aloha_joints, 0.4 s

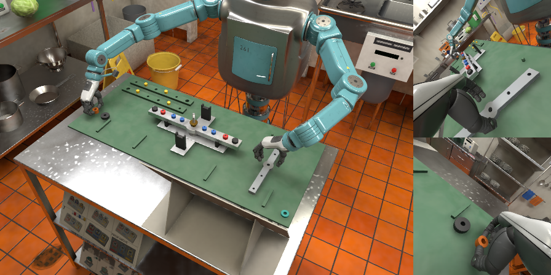R joints 72 51 -63 46 87 -49 -11, 636 -483 10, 0 12 -99, 100 0 0, 9, tips 17 29 107, 18 63 108, 7 44 68. L joints 79 42 -69 61 110 -81 -77, 557 263 47, 0 0 -100, 2 100 0, 50, tips 15 -14 125, 21 -79 126, 4 -79 126. Torso joints 308. Base. Camera 1410 473 978, -63 -34 -70, -49 87 1
[1.373, 0.726, -1.209, 1.061, 1.921, -1.412, -1.351, 0.52, 0.015, -0.014, 0.125, 0.021, -0.079, 0.126, 0.004, -0.079, 0.126, 1.255, 0.883, -1.096, 0.802, 1.519, -0.848, -0.184, 0.09, 0.017, 0.029, 0.107, 0.018, 0.063, 0.108, 0.007, 0.044, 0.068, 0.308, 0.000, 0.000, 0.000]

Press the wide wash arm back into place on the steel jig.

[1.372, 0.724, -1.209, 1.058, 1.921, -1.412, -1.354, 0.52, 0.015, -0.014, 0.124, 0.022, -0.079, 0.126, 0.004, -0.079, 0.126, 1.307, 1.000, -1.212, 1.230, 1.335, -0.873, 0.254, 0.00, 0.018, 0.040, 0.101, 0.020, 0.050, 0.102, 0.007, 0.044, 0.065, 0.308, 0.000, 0.000, 0.000]
